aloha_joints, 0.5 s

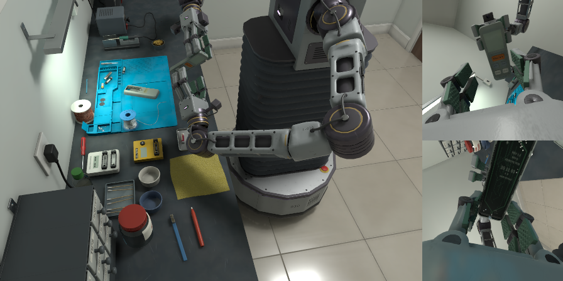R joints 67 38 -70 120 -83 38 -71, 440 137 992, 0 92 -38, -65 -29 -70, 49. L joints 55 73 -83 103 18 69 -173, 487 202 942, 4 -94 34, -67 -28 -69, 74. Torso joints 230. Camera 565 1044 1573, -12 -66 -74, -98 18 0
[0.959, 1.280, -1.443, 1.793, 0.307, 1.206, -3.018, 0.66, 1.164, 0.669, -1.220, 2.089, -1.447, 0.660, -1.241, 0.44, 0.230]

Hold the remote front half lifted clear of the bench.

[0.915, 1.279, -1.407, 1.775, 0.276, 1.250, -3.018, 0.66, 1.146, 0.665, -1.217, 2.102, -1.457, 0.620, -1.229, 0.35, 0.230]
